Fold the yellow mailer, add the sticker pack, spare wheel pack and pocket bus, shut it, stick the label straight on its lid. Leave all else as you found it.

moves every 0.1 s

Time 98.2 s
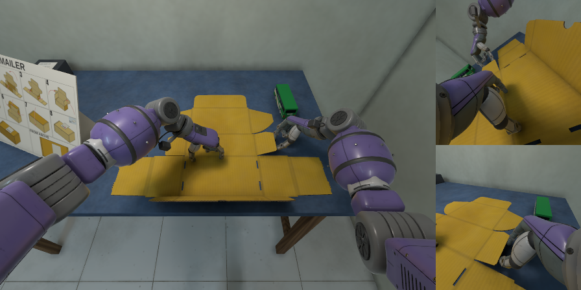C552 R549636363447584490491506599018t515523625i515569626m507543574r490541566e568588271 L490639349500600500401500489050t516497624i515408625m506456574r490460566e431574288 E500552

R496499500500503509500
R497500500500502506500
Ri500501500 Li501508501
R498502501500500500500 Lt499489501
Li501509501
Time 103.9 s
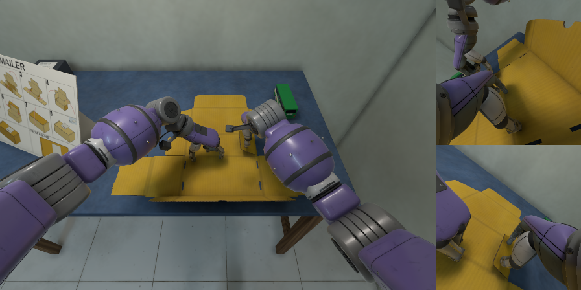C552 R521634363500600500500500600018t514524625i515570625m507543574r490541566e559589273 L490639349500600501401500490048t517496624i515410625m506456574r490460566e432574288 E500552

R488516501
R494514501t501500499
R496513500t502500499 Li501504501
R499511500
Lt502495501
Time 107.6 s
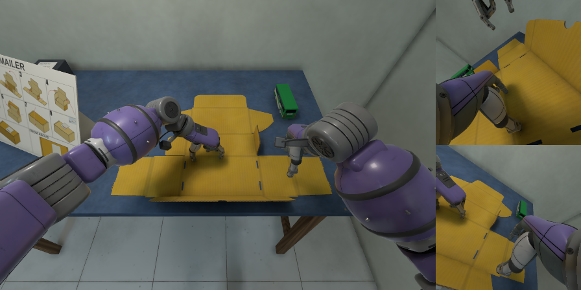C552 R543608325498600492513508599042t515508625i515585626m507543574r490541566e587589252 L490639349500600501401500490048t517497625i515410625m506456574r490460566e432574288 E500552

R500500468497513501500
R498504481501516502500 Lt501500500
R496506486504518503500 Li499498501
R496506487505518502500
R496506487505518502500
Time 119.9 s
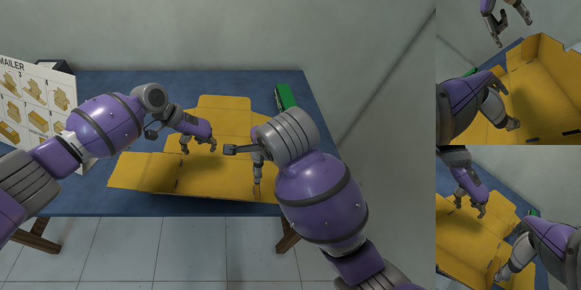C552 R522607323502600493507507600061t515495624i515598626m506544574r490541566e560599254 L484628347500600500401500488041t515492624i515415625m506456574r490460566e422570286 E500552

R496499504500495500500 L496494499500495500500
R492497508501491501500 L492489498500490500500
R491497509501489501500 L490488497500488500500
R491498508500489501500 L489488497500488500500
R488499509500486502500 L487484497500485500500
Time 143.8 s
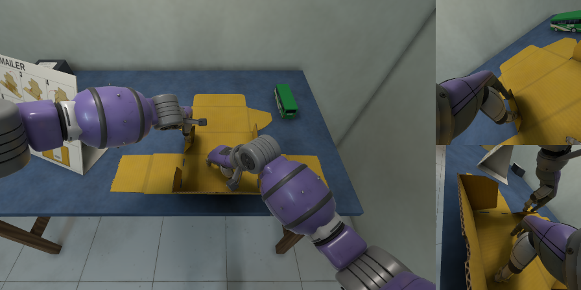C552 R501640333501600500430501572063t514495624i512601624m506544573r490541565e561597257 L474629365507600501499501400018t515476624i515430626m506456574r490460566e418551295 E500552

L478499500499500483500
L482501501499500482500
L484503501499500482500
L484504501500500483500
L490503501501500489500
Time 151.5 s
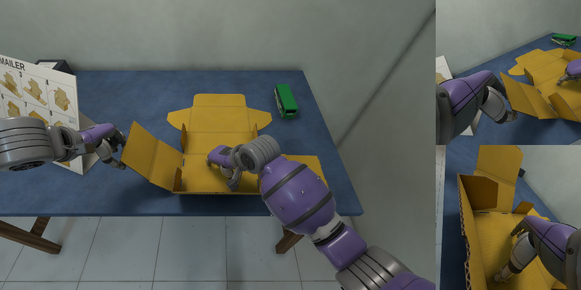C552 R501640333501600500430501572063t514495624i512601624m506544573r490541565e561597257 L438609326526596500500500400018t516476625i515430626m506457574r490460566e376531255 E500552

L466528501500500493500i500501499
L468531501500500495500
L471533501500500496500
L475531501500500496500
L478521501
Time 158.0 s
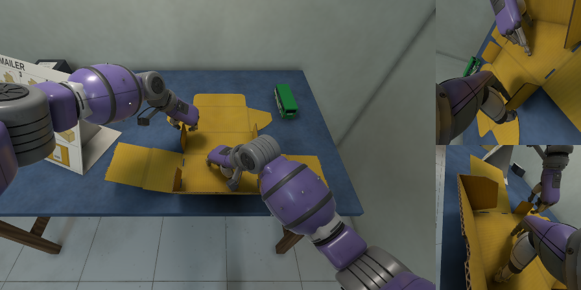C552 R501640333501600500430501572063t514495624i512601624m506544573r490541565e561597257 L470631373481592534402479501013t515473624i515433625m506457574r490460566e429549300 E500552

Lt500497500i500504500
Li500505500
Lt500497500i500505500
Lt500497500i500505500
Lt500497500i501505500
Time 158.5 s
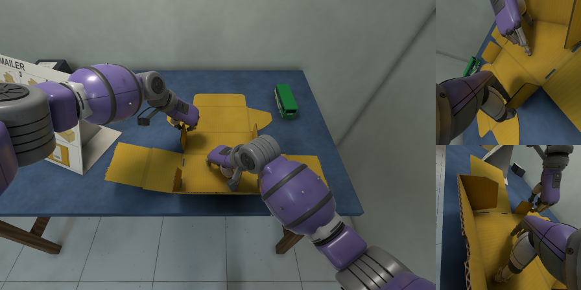C552 R501640333501600500430501572063t514495624i512601624m506544573r490541565e561597257 L470631373481592534402479501005t515469624i516440626m506457574r490460566e429549300 E500552

Lt500497500i501505500
Lt500497500i501505500
Lt500497500i500505500
Lt500497501i500505500
Lt499496500
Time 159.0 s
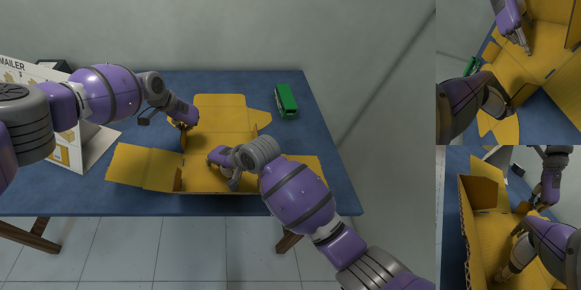C552 R501640333501600500430501572063t514495624i512601624m506544573r490541565e561597257 L470631373481592534402479501000t515465624i516447626m506456574r490460566e429549300 E500552

Lt499499500
Lt500493498i501506498r500500499
L500499500501500500500t501487495i502513495m500500497r500500497
L499493495504500501500t502482493i503517493
L499488490508501501500t502482493i503515494m500500497r500500497
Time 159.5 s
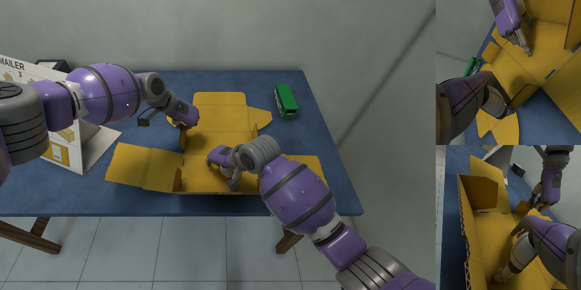C552 R501640333501600500430501572063t514495624i513601624m506544573r490541565e561597257 L470629372480591537402479501000t516464624i517451625m506456572r490460563e425547299 E500552

L498487487509502500500m500500497r500500497
L499488485508502500500m500500497
L499489484508502500500m500500497r500500497
L499490483508502500500
L499492482508502500500m500500497r500499497
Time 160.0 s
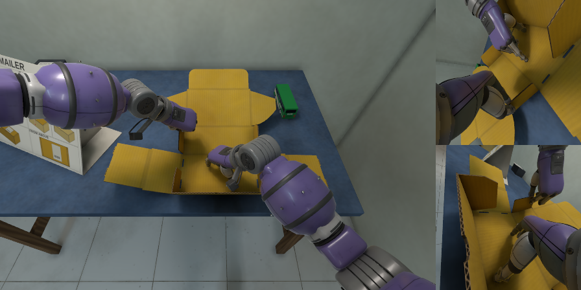C552 R501640333501600500430501572063t515495624i513601624m506544573r490541565e561597257 L470623364482583552402479500000t516463624i517450625m506456567r490460559e413537296 E500552

L500494480507502500500
L500497479507502500500t500483494m500500497
L500499479508502500500m500499498r500499499
L500501479508501500500
L499503480508501500500
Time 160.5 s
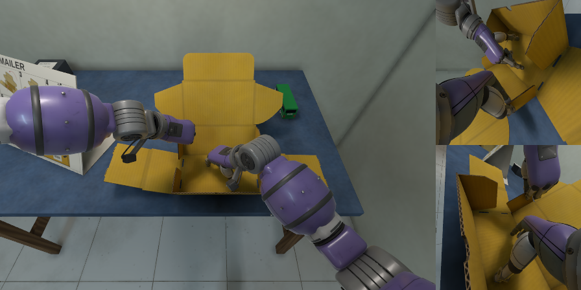C552 R501640333501600500430501572063t514495624i513601624m506544573r490541565e561597257 L471620354485574566402479501000t516464624i517450625m506456563r490458557e402542288 E500552

L499505480508502500500m500499499r500499499
L499506482506502500500
L499505490503500500500
hold
L499503499500500501500
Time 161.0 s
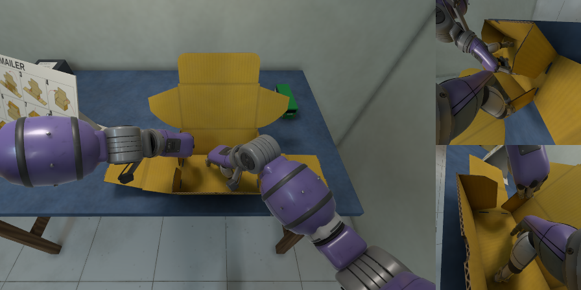C552 R501640333501600500430501572063t514495624i513602624m506544573r490541565e561597257 L470621348487567573402480501000t516464624i517451625m506455563r490457556e397550281 E500552

hold
hold
L499505495500500500500t501481493i503516493
L498506490501500500500t501480492i503517492
L498507487502500501500
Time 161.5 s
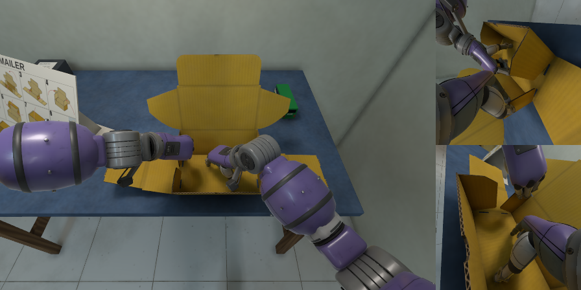C552 R500640333501600500430501572063t514495624i513602624m506544573r490541565e561597257 L470621346487565574402480501000t516463624i517450625m506455563r490457556e395551279 E500552

L498508488502500501500i503519491
L498509488502499500500
L498509489502499500500
L498507493501500501500
hold
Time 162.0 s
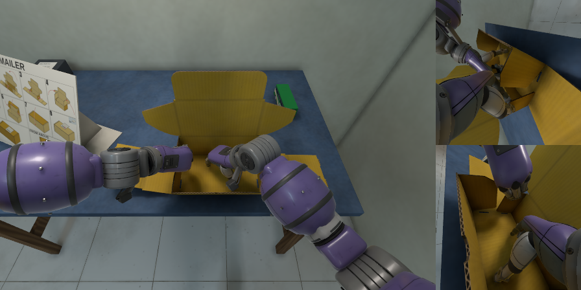C552 R501640333501600500430501572063t514495624i513602624m506544573r490541565e561597257 L470624340487562578402479500000t516462624i518449625m506455563r490457556e394556274 E500552

hold
hold
R501490496
R501468495 L499503499
R500450498m500500501r500500501
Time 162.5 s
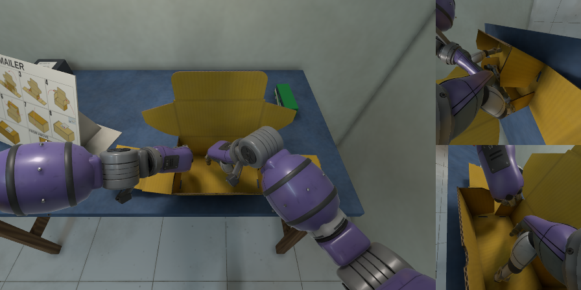C552 R501630331503600497430504571061t515495624i515598625m506544573r490541565e562596258 L470623340487562578402479500000t516462624i518450625m506455563r490457556e394556273 E500552

R502450497
R506458496501504501500m500500501
R511466496503509503500
R516474495504512504500
R519479495506514504500
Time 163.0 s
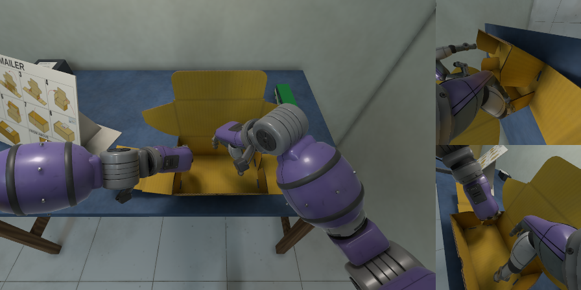C552 R506611329498600503441497581061t515495624i515598626m506544574r490541566e565595259 L470623340487562578402479500000t516462624i518450625m506455563r490457556e393556273 E500552

R519484495506516504500
R519487494506517504500
R518492492505517502500
R516497491503517501500
R515499490503517500500
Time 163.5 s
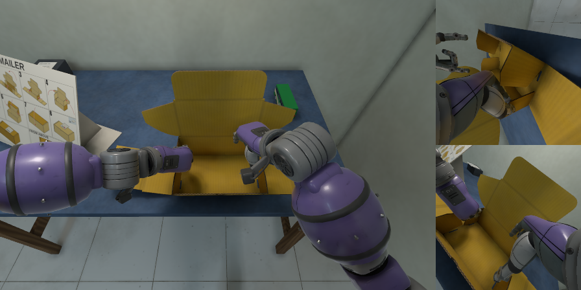C552 R515606326495599513467486593061t515495624i515598626m506544574r490541566e567599248 L470623340487562578402479500000t516462624i518450625m506455563r490457556e393556273 E500552

R515500489503517500500
R516500489503517500500
R516499489503518500500
R515499490503518500500
R514499491503516500500
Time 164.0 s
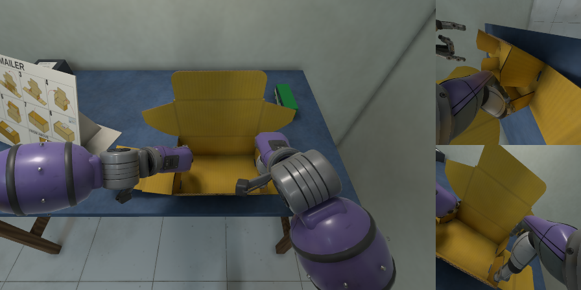C552 R525605320500598520503480598061t515495624i515598626m506544574r490541566e563602236 L470623340487562578402479500000t516462624i518450625m506455563r490457556e393556273 E500552

R509500494501510500500
hold
hold
hold
Rt500499500i500502499m500500501
Rt500491498i501511496m499504512r500499506
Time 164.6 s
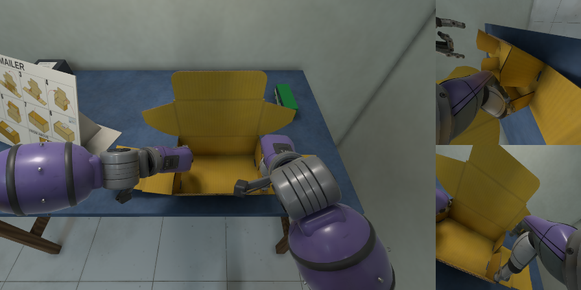C552 R526605319502598521508479597061t515495624i515598625m506544574r490541566e562603234 L470624340487562578402479500000t516462624i518450625m506455563r490457556e393556273 E500552

Rt500480493i503522490m498527535r499509529
Rt501474486i505526485m498564537r497547548
Rt500479486i504516489m499577518r498575534
Rt499488489i503510491m500553499r499572508 Lt502481492i502519492
Rm500523494r500540492
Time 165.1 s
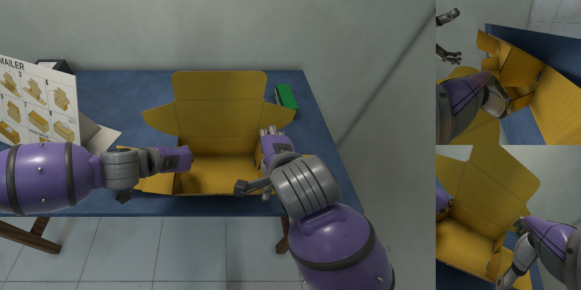C552 R526605319502598521508479597096t515465609i521627610m504621613r487611614e562603234 L470624340487562578402479500000t516462624i518449625m506455563r490457556e393556273 E500552

Rm500509495r501515493
Rt500500499r500509495
Rm500503498
R500503500501500500500t500505505i500495505m500494506r500497504
R500508501503500500500t500511509i500489509m500489510r500489509
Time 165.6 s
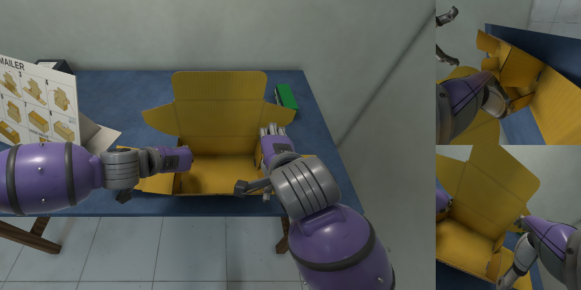C552 R526605319502598521508479597096t515465607i521628608m504629610r488629606e562603233 L470624340487562578402479500000t517463624i518450625m506455563r490457556e394556273 E500552

R500511501504500500500t500511509i500489509m500488509r500488509
R500512501504499500500t500509506i500488508m500488508r500489508
R500512501504499499500t500506503i500496503m500495503r500495503
R500512500504500499500t500504502i500496503m500496503r500496503
R500512500505500500500t500504502i500497502
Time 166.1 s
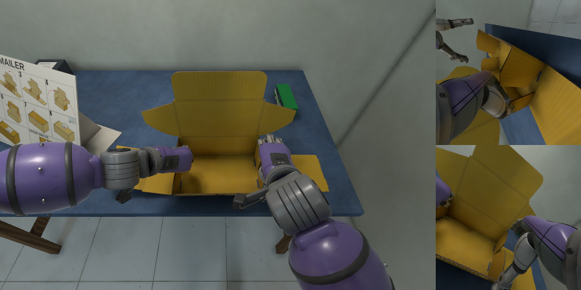C552 R526611319503596529507471596096t515479618i521615619m504614621r488614617e565602226 L470624340487562578402479500000t517463624i518450625m506455563r490457556e393556273 E500552

R500512501505500500500t500501501i500498501m500498501
R500512505502499500500t501507502i500491503m500495501
R500511513497499500500t500498500i500499501m500499500
R500509521494500500500t500505501i500498501m500499500
R499506526493500501500t500514503i500494502m500495501r500494503
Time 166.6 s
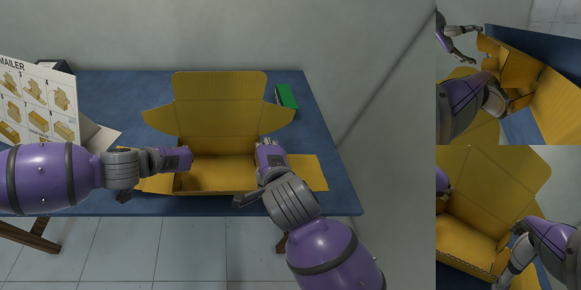C552 R526617325502596528507472596096t515482620i521610622m504610622r488613619e564602229 L470624340487562578402479500000t517463624i518450625m506455563r490457556e393556273 E500552

R499503521494500501500t501500500i500502499m500502500r500500499
R499501510r500501499
R499500502499500500500t501491498
hold
Rt500499500r500501500
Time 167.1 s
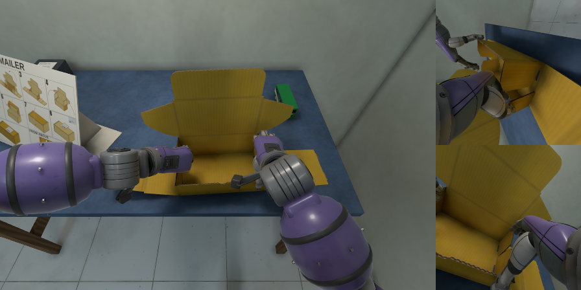C552 R526618330502597522507478597096t515480619i521611621m504612622r488612619e563602236 L470624340487562578402479500000t517463624i518450625m506455563r490457556e393556273 E500552

Rt500502500
hold
hold
hold
R501499500 Li502517493
Rt500500501
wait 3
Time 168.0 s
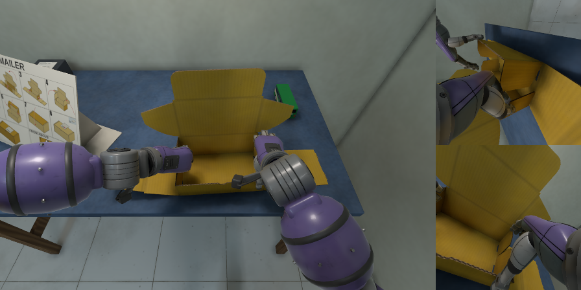C552 R526618330502597522507478597096t515481620i521611621m504612622r488613619e563602236 L470624340487562578402479500000t517463624i518451625m506455563r490457556e394556273 E500552

R500501504499499500500t500502500
R501501507498497500500
R502502508497497500500
R502502508497497500500
R501500505498498500500
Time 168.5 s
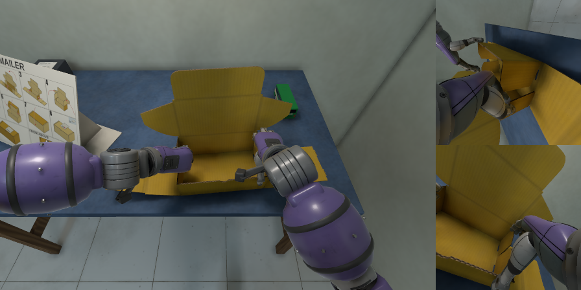C552 R527619333501598519503481598096t515482620i521612621m504612622r488613619e564601240 L470624340487562578402479500000t517463624i518451625m506455563r490457556e394556273 E500552

hold
hold
R501504501500499500500
R502507501499497500500
R502508500499497500500e509497501
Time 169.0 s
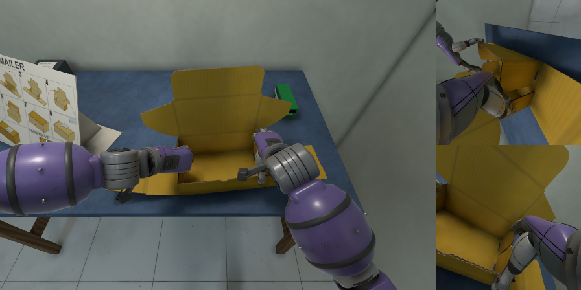C552 R527620333500598518500482598096t515483620i521612621m504613622r488613619e565601240 L470623340487562578402479500000t517463624i518450625m506455563r490457556e394556273 E500552

R501508500499498501500t499500500
R501510501502498501500
R500512501505499500500
R500512500507500500500m500497501
R500512500507500500500m500498501r500498501
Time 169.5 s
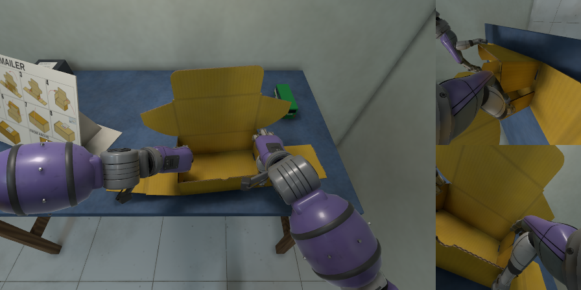C552 R528622334500596528498472596096t514482620i521612621m504615621r488613619e568601235 L470624340487562578402479500000t517463624i518451625m506455563r490457556e394556274 E500552

R500512501506500500500t501505502i500498501r500495502
R499512500506500501500t501506502i500497501m500497501
R499511500507500501500
R500511500506500500500t500503501
R500508500503500500500
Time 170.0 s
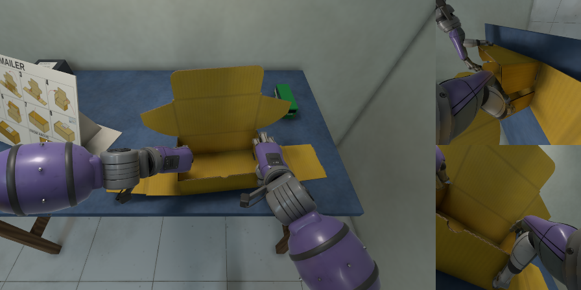C552 R528626334499590543498457590096t515487621i521609622m503617620r488608621e566602227 L470624340487562578402479500000t517463624i518450625m506455563r490457556e394556274 E500552

hold
Rm501494502
R500504501t500503501
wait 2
Lt501484494i501512495
Lt500495499i500504499
Lt500501500i501500500
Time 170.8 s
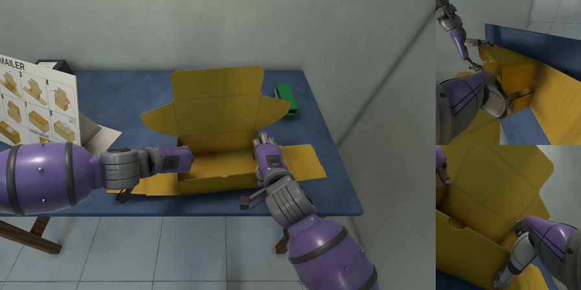C552 R528626335499590544498456590096t515487622i521609622m504617620r488608621e566602226 L470624340487562578402479500000t516463624i517449625m506455563r490457556e394556274 E500552

Rt500502500 Li501500500
Lt501502500i501499501
Lt501502500i500499501
Rt500502501 Lt500505500i499494500m500501502r500501502
Lt499511500i498484499m500501505r500501505
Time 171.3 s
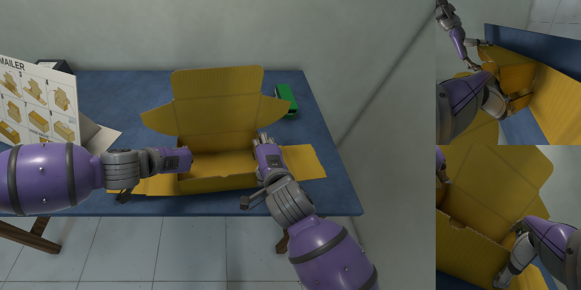C552 R528626335499590544498456590096t515487621i521609622m504617620r488608621e566602226 L470624340486562577402479500002t517467624i517446626m506455563r490458556e394556273 E500552

Lt499514500i498481499m500500506r500501505
Lt499509500i499488500m500500505r500501506
Lt499503500i499496500m500499504r500501505
Lt499498500m500500502r500501504
Lt500497500m500500502
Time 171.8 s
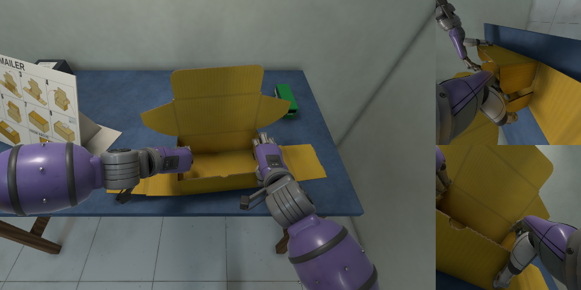C552 R528626335499590544498456590096t515487622i521609622m504617620r488608621e566602226 L470624340486562577402479500022t515479624i515429625m506455570r490459564e394556274 E500552

Lm500500502
L500499499t500499500m500500502
L499490495
L498480491500499500500m500501501
L498478491498495498500m500501501e493487498
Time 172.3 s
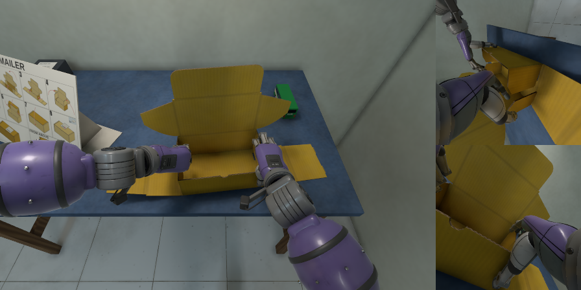C552 R528626335499590544498456590096t515487622i521609622m504618620r488608621e566602226 L469619337486562577402479499019t515477624i515429625m506456573r490460566e392554272 E500552

L499480493495491497500e496489501
Rt500502500 L500482495493488496500m500500501
L499484495492485496500
L497485495492484495500
Rt500502501 L494487495492484494500
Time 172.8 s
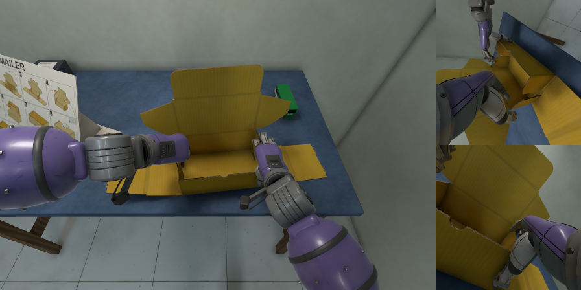C552 R528626335499590544498456590096t515487621i521609622m504618620r488608621e566602226 L467610333474574562404486476019t515477624i515429625m506456574r490460566e391550273 E500552

L488492495493484494500
L483495494494484495500
L481497493494483494500
L481497493494484494500
L480497493494484494500
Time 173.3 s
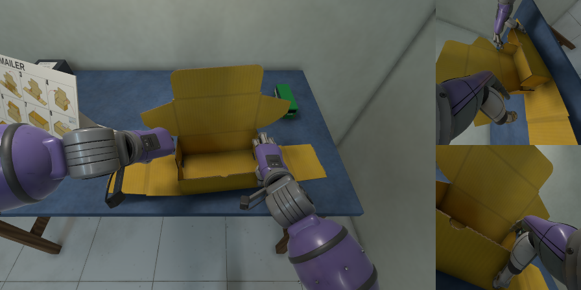C552 R528626335499590544498456590096t515487622i521609622m504618620r488608621e566602226 L458607329466583543414492449019t515477624i515429625m506456574r490460566e387549268 E500552

L480497493494484494500
L480497494494483494500
L480496494494484494500
L480497494494485494500
L480499495494485493500
